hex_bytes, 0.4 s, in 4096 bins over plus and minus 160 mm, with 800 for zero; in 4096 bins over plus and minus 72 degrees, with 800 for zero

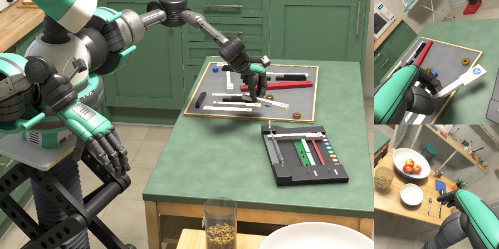R -206 645 1098, 1 100 0, 89 -1 -45, 96, tips 15 -12 123, 21 106 124, 4 106 125, -13 107 122, -28 104 102. L 180 826 1766, 3 100 1, -60 2 -80, 7, tips 15 -37 124, 24 -60 125, 6 -60 125, -10 -43 56, -22 -42 51. Base. Camera 915, -2 46 89, 100 4 0

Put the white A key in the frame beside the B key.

800800800800800800000800800800800800800800800800800800800800800800C4BAC48068107FA5E2FFF800800800800800800800800800800800800800800800800800800
